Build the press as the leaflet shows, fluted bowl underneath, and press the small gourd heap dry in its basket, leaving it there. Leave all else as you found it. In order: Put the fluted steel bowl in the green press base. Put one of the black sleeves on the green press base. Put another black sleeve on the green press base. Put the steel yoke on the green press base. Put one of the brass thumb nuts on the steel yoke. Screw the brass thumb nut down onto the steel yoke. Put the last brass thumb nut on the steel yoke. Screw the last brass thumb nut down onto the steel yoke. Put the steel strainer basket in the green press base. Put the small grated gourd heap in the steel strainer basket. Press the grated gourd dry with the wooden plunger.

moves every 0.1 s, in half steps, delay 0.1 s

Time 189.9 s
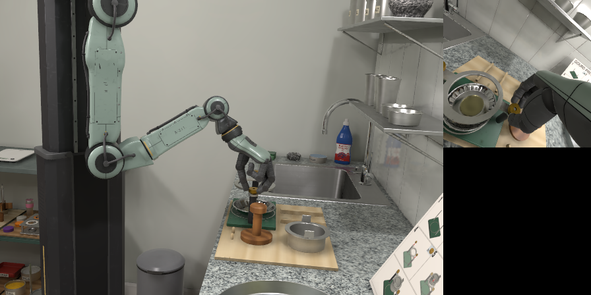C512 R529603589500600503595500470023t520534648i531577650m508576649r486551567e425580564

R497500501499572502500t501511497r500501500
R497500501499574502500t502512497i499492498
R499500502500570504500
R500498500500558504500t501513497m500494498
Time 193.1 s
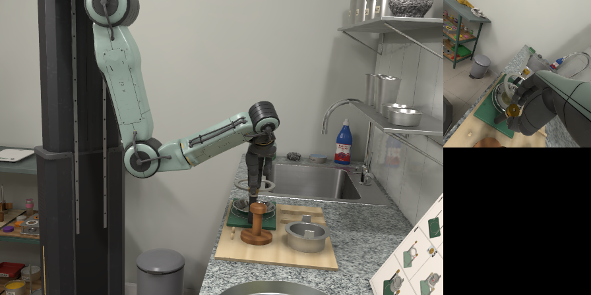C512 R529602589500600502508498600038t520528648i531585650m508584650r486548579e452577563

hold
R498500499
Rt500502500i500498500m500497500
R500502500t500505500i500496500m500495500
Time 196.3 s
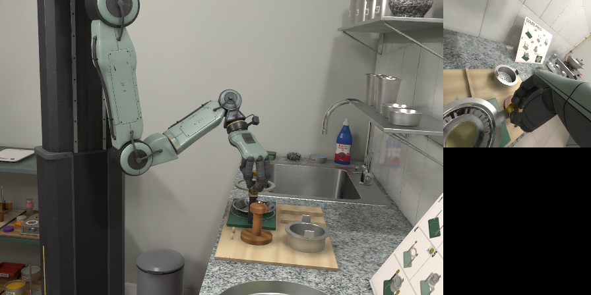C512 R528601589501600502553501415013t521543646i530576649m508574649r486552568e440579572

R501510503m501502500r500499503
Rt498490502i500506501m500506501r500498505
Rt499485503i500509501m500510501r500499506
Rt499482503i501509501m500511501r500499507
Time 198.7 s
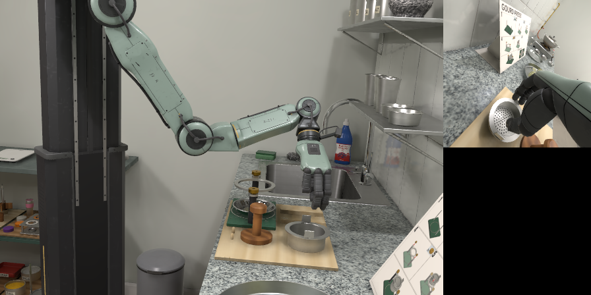C512 R570605562500600500498500400044t519525649i531587650m508588650r486549580e483564576

R475534487500518500500
R487518496
hold
R500500500
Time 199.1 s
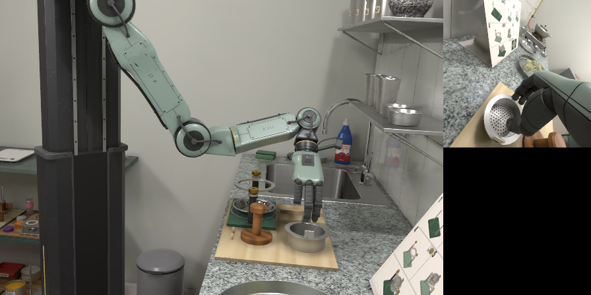C512 R567610560500600500490500401044t519525649i531587650m508588650r486549580e482565575

hold
Rt500499500i500502500
Rt500486502i500518499m500509500r500500504
Rt500462498i499541493m500527498r499506525
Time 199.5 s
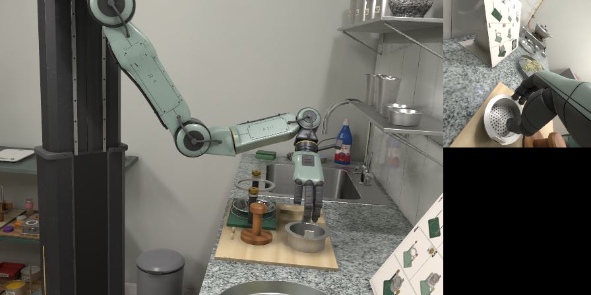C512 R567610560500600500490500401050t519522649i531592650m508589650r486548581e482565575

Rt500444486i497557481m498547490r497545552
Rt499449479i496549477m497552481r495588545
Rt500467479m497541479r496600514
Rt500486488r501568490
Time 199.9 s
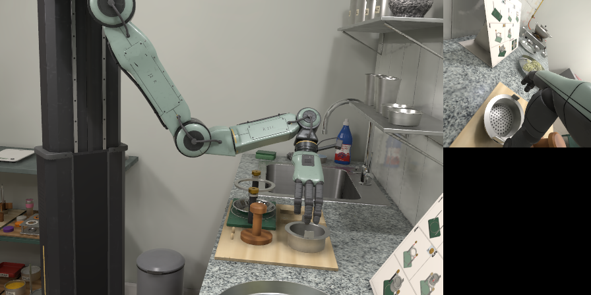C512 R567610560500600500490500401115t518463634i527652628m505646633r482628635e482565575

Rm500509493
Rt501498497m500503498
hold
hold
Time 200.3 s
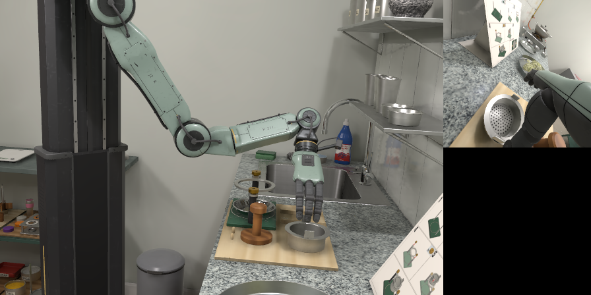C512 R567610560500600500490500401115t520457626i527655626m505656627r484656623e482565575

Rt500502501i500498502m500498502r500497502
Rt500506504i500495505m500495505r500494506
Rt500508508i500492508m500492508r500491508
Rt500511509i500490509m500490509r500490509
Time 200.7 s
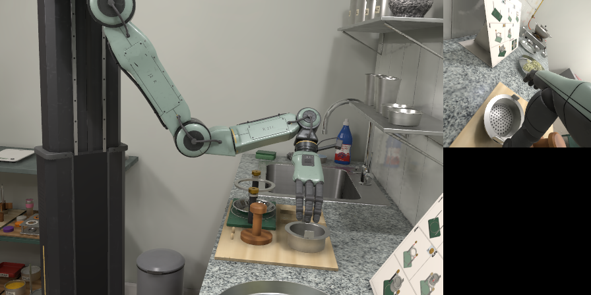C512 R567610560500600500490500401115t520461630i527650631m505651631r484651628e482565575

Rt500512509i500489509m500489509r500489509
Rt500511507i500488509m500488509r500489509
Ri500490508m500489508r500495504
Rt500504503i500495504m500495504r500495503
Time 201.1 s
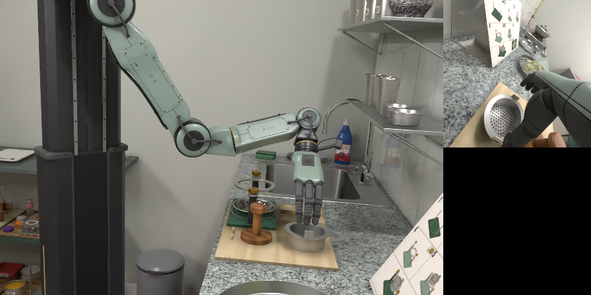C512 R567610560500600500490500401115t520475640i527637642m505637643r484638639e482565575

Ri500496502m500497502r500496502
Rt500502502
Rt500501501i500498501
Rt500503500i500494502m500496501
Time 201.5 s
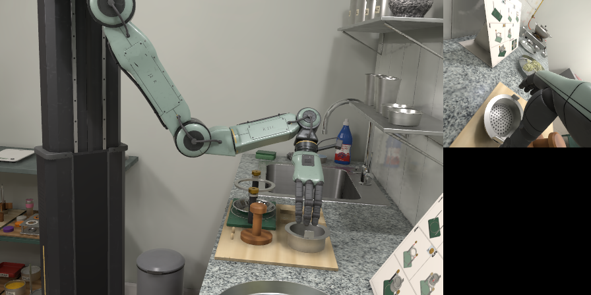C512 R567610560500600500490500401115t520478643i527633644m505634645r484634640e482565575

Rt500498498i501500500m500499500
Rt500502501i500501500m500501500
R500502500500502500500t500500501i500504499m500502500
R500518500
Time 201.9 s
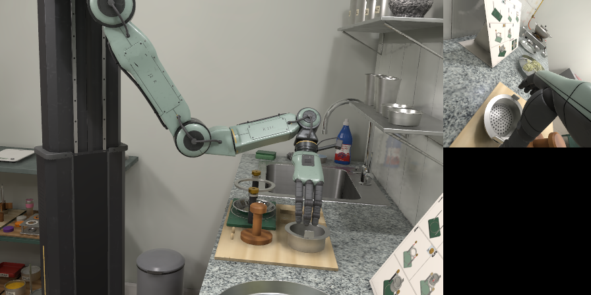C512 R567610560500600500489500401115t520479643i527633645m505634645r484634641e482565575

R501534498
R499540497
R500534500
R500520500
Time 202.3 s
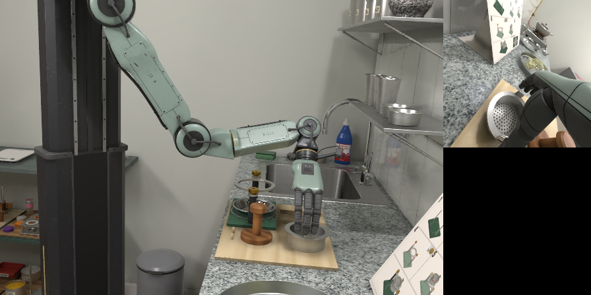C512 R567618560500600500489500401115t520479643i527634645m505634645r484634641e482565575

R500506500
hold
hold
Rt500504502i500495503m500496502r500498502
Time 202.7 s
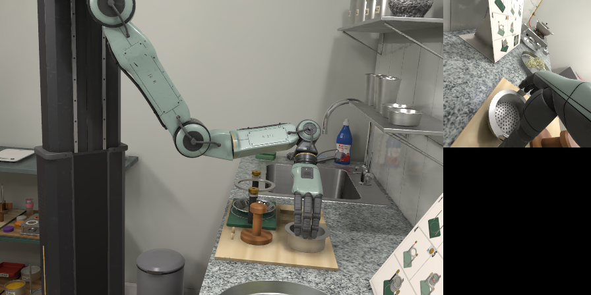C512 R567619560500600500489500401115t520479643i527634645m505634645r484634641e481565575

Rt500507504i500491504m500493504r500494504
Rt500510505i500489505m500490504r500491504
Rt500511504i500494503m500489503r500489503
Rt500501500i500501499m500495501r500495501
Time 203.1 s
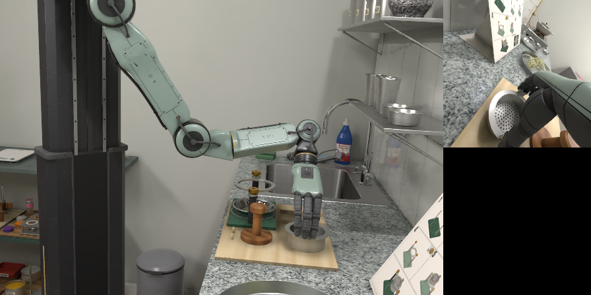C512 R567618560500600500489500401115t519485647i527627648m505625649r484625645e481565575

Rt500507502i500495501m500500501r500497501
R499502502500500500500t500519505i500489504m500498501r500498500
R499502502t500531506i500484504m500494501
R499488502t501535506i500482505m500492501
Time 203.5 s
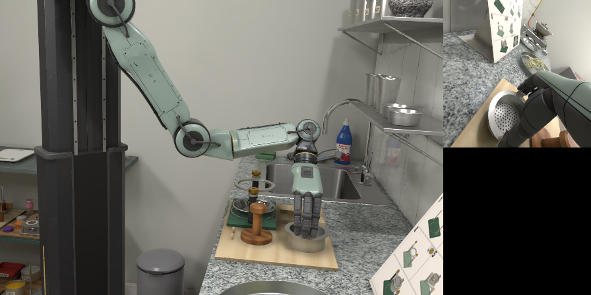C512 R567618560500600500489500401115t519486647i527626649m505625650r484621645e481565575

R500462500m500491501
R501442507500492500500t501532505i499480505
R500434522500480500500t501531505
R499440538500472500500m500490501
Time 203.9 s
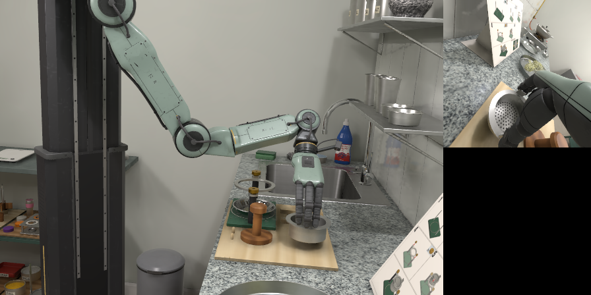C512 R567608562500600500496500400115t519488648i527627648m505625650r484621645e481565576

R500448545500466500500
R500458545500464500500
R501460543500464500500
R499460542500466500500
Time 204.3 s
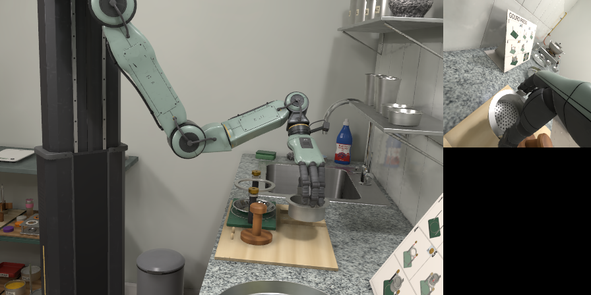C512 R567597572500600500523500403115t519488648i527627649m505625650r484621645e477567579

R494462544500466500500
R488466546500464500500
R484470546500464500500
R476474544500464500500
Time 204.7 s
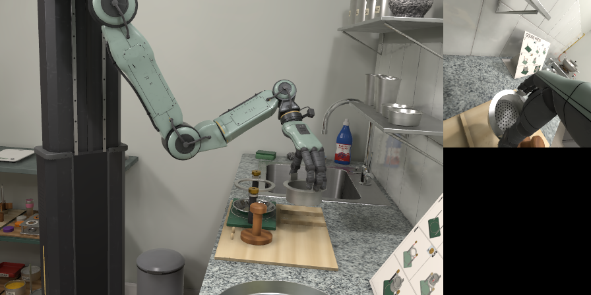C512 R565590582500600499549499413115t519488648i527627649m505625650r484621645e472569581

R469478545502464501500
R463486542502468501500
R462492535500474500500
R461496534500474500500
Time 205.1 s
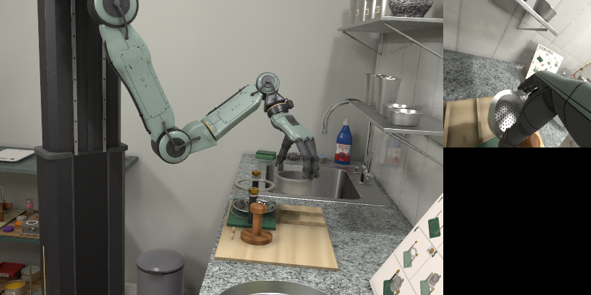C512 R557586591500600499568499427115t519488648i527627649m505625650r484621645e465572581

R456498534501474503500
R452500538501472503500
R450500542500468500500
R449500544500466500500
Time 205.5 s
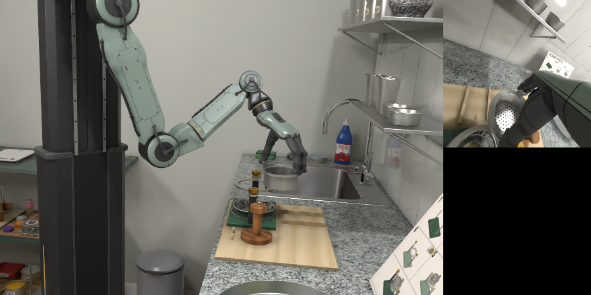C512 R547586600500600499583499444115t519488648i527627649m505625650r484621645e455576579

R451500545502466501500
R459500537502468501500
R469500531502474501500
R471500530502474501500
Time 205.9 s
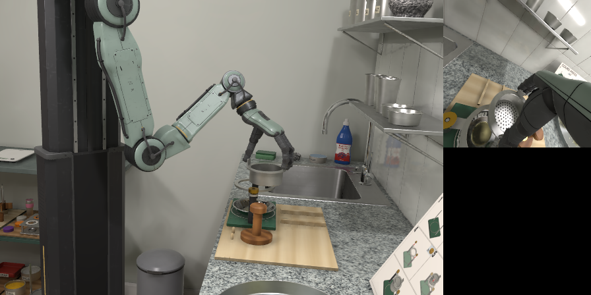C512 R538586608500600500594500466115t519488648i527627649m505625650r484621645e447578577

R469504531499470502500
R470508529499470502500
R479514519502476501500
R491514509502486501500
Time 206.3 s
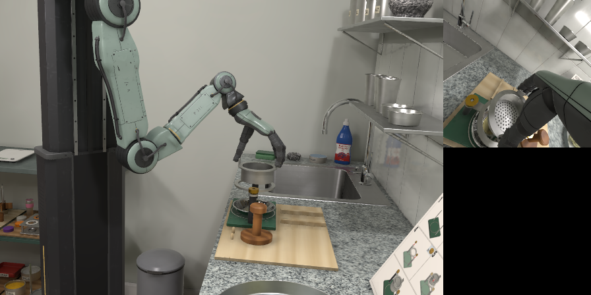C512 R532589614500600499599500486115t519488648i527627649m505625650r484621645e442579574

R498506504500494500500
R500500500
Rt501530505i499479505m500490501
hold
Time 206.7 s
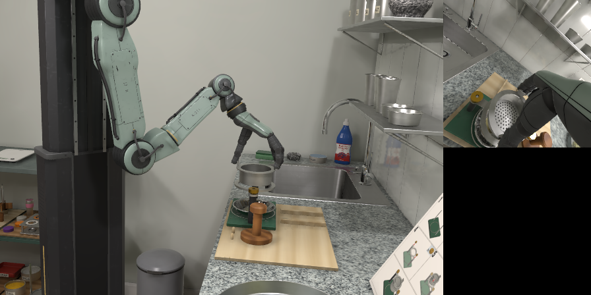C512 R532589615500600499599500489115t519488648i527627649m505625650r484621645e441579574

R498504499503500499500
R499512497504500497500
R500518496504500497500
R499520497
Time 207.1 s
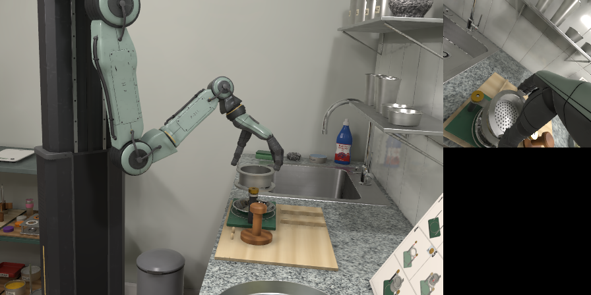C512 R532592614501600501599499489115t519487648i527626649m505625650r484621645e439579572

R498516499
hold
hold
hold
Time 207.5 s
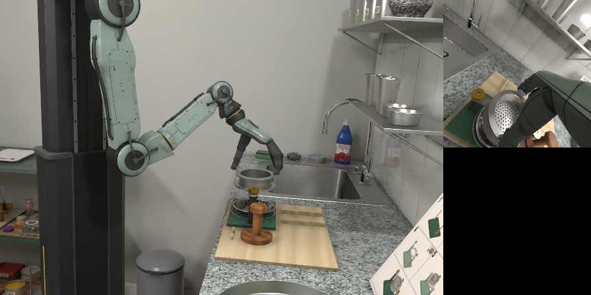C512 R531594614501600501599499489115t519487648i527626649m505625650r484621645e438580571

R500516500
R500532500
R500532500
R500524500
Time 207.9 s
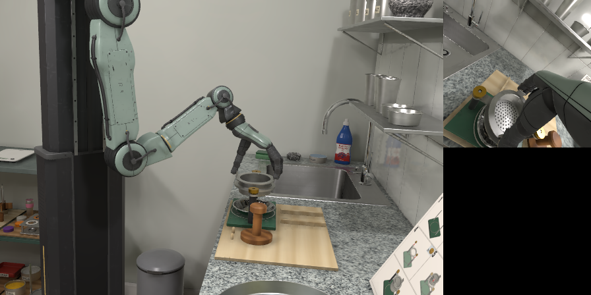C512 R532600614501600501599499489115t519487648i527626649m505625650r484621645e436580570

R500518500
R500512500
R500506500
hold
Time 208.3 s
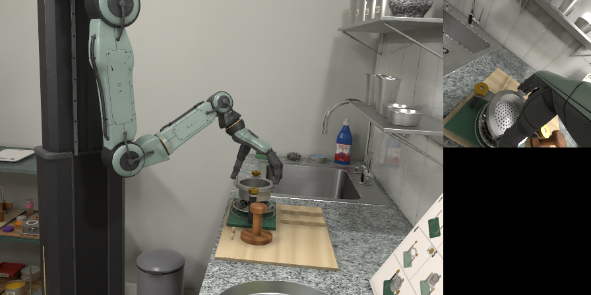C512 R532602614501600501599499489115t519487648i527626649m505625650r484621645e435580569

hold
R498504499t500515504i500490503m500495501
Rt500501500i500499500m500500501
Rt500499500i500501500m500501500r500501500
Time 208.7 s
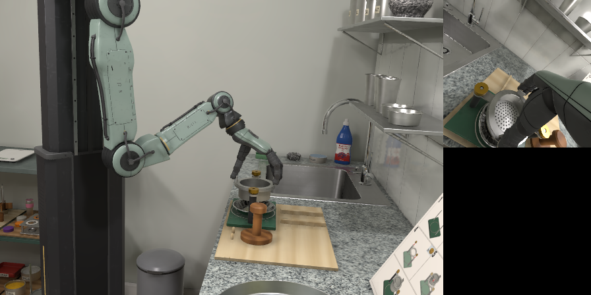C512 R532602614501600502599500489115t519486647i527627648m505625650r484621645e435580569

Rm500501499
Rt500499500i500501499r500502500
R500502500t500498499i500501499m500501498r500502500
Rt500496497i500507496m500505497r500506500
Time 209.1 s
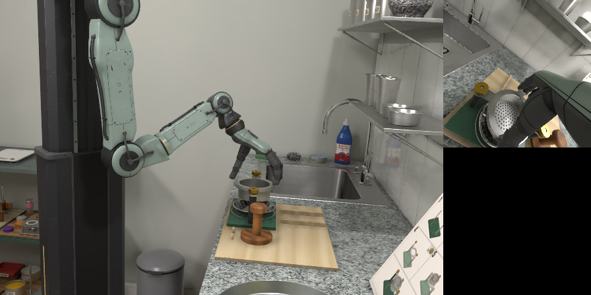C512 R532603614501600501599499489115t519484646i527628648m505627649r484623645e435580569

Rt500491494i500508495m500509495r500512496
Rt500492495r500511495
Rt500496497i500502498r500508495
Rt502500500
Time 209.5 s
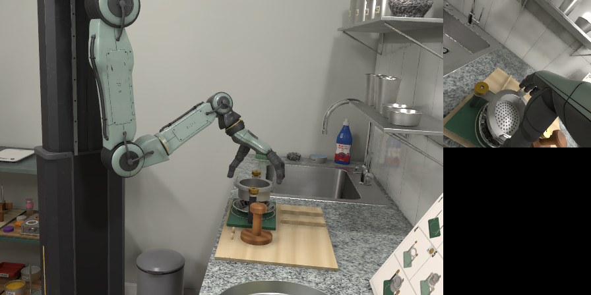C512 R532603614501600501599499489115t519476641i527635643m505635644r484635641e434580569

hold
R501486498t501500500
R501460498t499500500
R504452479500504500500
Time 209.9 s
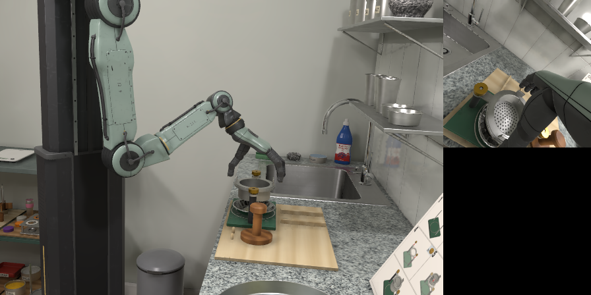C512 R532599614501600502599499489115t521477642i527635643m505636644r484636640e436580570

R506466447500510500500t499500500
R510484418500516500500
R514494402499518502500
R514498397499520502500
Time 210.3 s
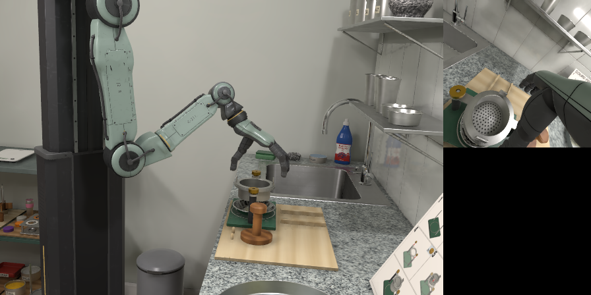C512 R534594598501600502598500479115t520477642i527635643m505636644r484636640e435580568

R515500398498522499500
R515502398498520499500
R514502395497520501500
R514500395497522501500
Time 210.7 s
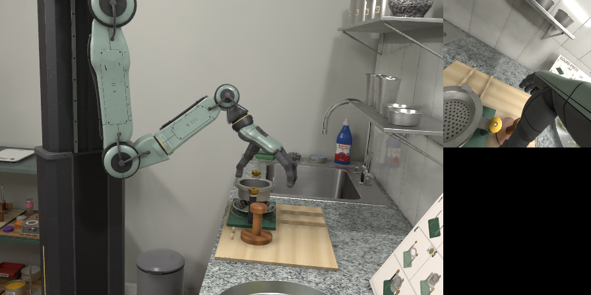C512 R537594575501600502593500464115t520477642i527635643m505636644r484636640e434580566

R514500395498522499500
R514500395498520499500
R516500396497520501500
R516500396496520500500
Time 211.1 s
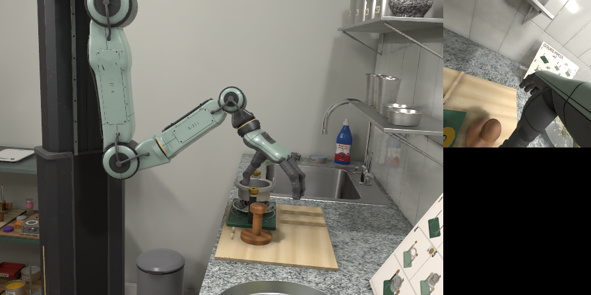C512 R540594552500600502586501450115t520477642i527635643m505636644r484636640e437580565

R516500396496520498500
R514500395498520499500
R516498396497522501500
R516500396497522501500
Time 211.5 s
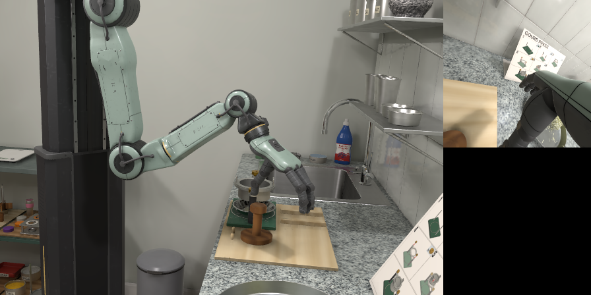C512 R543594529500600501578500437115t520477642i527635643m505636644r484636640e444579561

R516500396498520499500
R516500396498520499500
R516500396497520501500
R516506396497522501500
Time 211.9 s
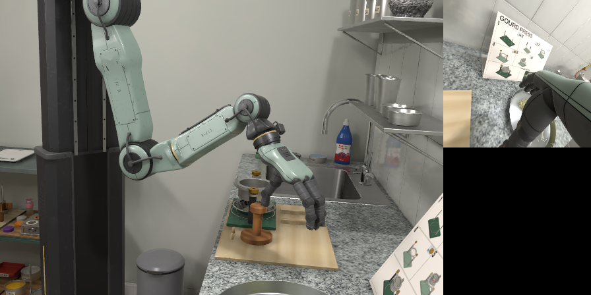C512 R546594506500600501567501426115t520477642i527635643m505636644r484636640e453577555

R516516396498522499500
R516528401498522499500
R516540405496522500500
R515550411496520500500
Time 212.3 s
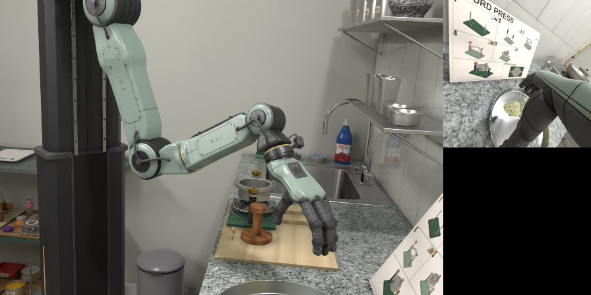C512 R550601481500600501552501415115t520477642i527635643m505636644r484636640e460573547

R513560417498520499500
R511558429498518499500
R509548446498514499500
R507530468496510498500
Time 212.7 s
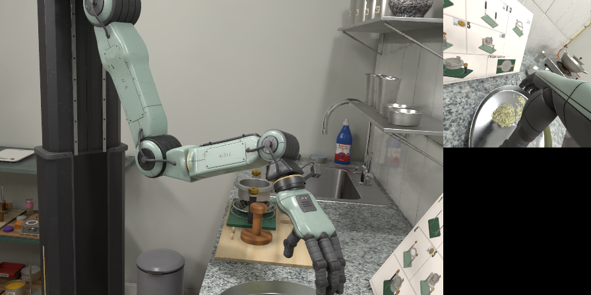C512 R551612468499600501542501409115t520477642i527635643m505636644r484636640e465570540

R504514488
hold
hold
R502500501500500500500
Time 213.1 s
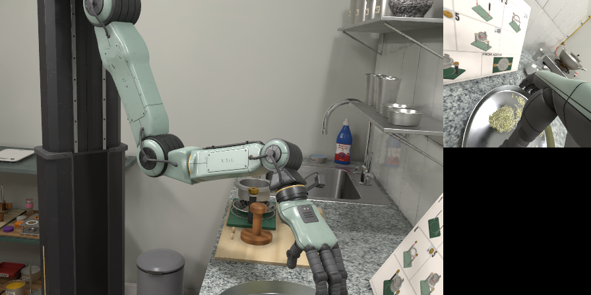C512 R552613466500600500540500408115t520477642i527635643m505636644r484636640e465570540

R502510501t500503502i500498502m500496502r500496502
R501528503t500507504i500495504m500493504r500493504
R500544504t500510505i500491505m500490505r500490505
R500552504t500511505i500489505m500489503r500489504
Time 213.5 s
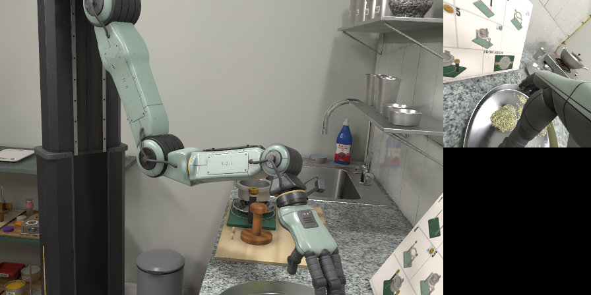C512 R552619467500600500540500408115t520483645i527631646m505629648r484630643e465570540

R501552503t500509504i500489504m500488502r500489502
R500548500t500508502i500490502m500491501
R500540500t500501500i500496501m500499501r500495500
R499530502t500505501i500493501m500497500
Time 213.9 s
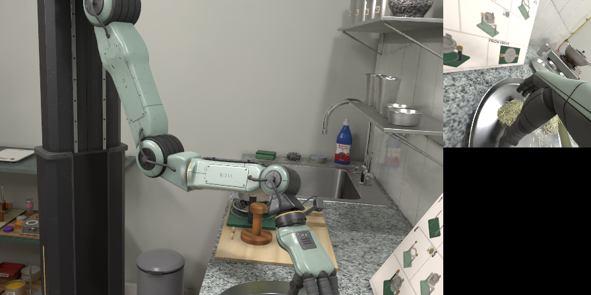C512 R552630467500600500540500408108t519491648i527619650m505619650r484618645e464571541

R499520502t500498500i500499500m500499500
Rt500502501
hold
Rt500502500
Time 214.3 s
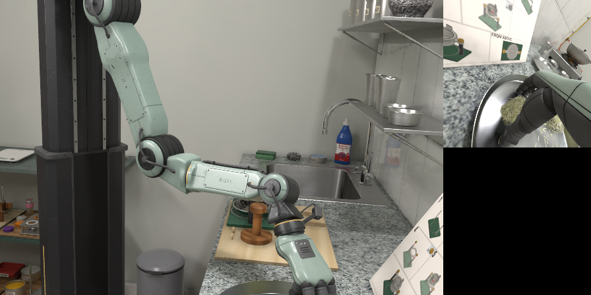C512 R552632467500600500540500408104t520493649i527617650m505617650r484618645e464571541

Rt500503501i500498501m500499500
Rt500498499i500499500r500498500
R500500500t500501499i500496500m500495500r500494500
Rt500505499i500493499m500492500r500491500
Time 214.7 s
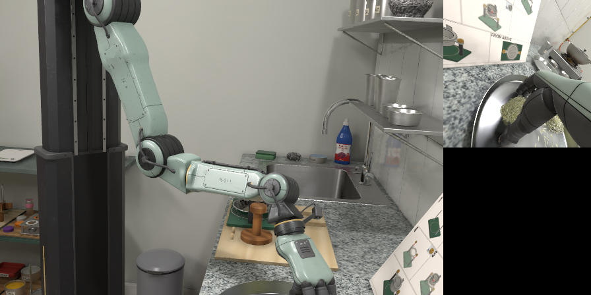C512 R552632467500600500540500408102t520494649i527615650m505615650r484615645e464571541

Rt500509500i500491500m500490500r500490500
Rt500509499i500490500m500490500r500490500
Rt500509500i500490500m500489500r500489500
Rt500510500i500489500m500489500r499489500
